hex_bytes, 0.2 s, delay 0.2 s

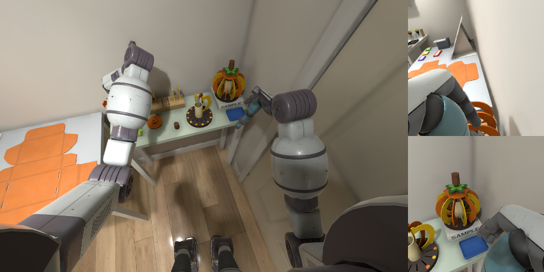R 164 546 433, -47 88 9, 41 12 91, 119, tips 21 -14 152, 30 130 154, 6 130 155. L -395 582 590, -20 93 30, 90 6 42, 0, tips 21 -43 153, 24 -73 155, 9 -54 92. Base. Camera 758, 0 86 51, 100 0 0

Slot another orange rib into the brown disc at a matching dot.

8008008008008008000008008008008008008008008008007E87D186880E7FD7E2FEC800800800800800800800800800800800800
